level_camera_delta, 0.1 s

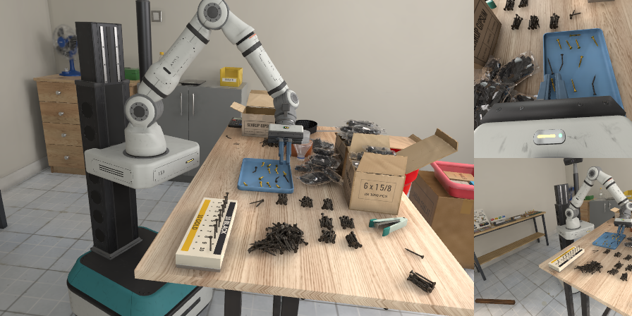R 165 364 1038, -5 71 -70, -100 0 7, 9. Base. Camera 412, 1 33 94, 100 -4 0

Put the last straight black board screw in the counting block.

R499507485500500500501 B500500500
